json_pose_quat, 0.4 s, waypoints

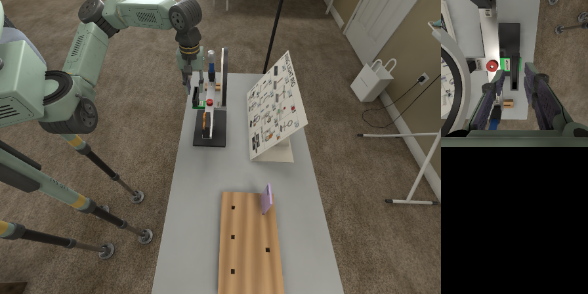R 624 42 974, 0 0 -100, -91 43 0, 34. Base. Camera 473 -536 1475, 23 49 -84, 92 -40 2
{"arm": {"position": [0.624, 0.042, 0.974], "rotation": [0.000, -0.536, 0.844, -0.001], "gripper": 0.034}, "base": [0.000, 0.000, 0.000]}

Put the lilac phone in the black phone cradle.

{"arm": {"position": [0.562, -0.081, 1.056], "rotation": [-0.001, -0.535, 0.845, 0.003]}}
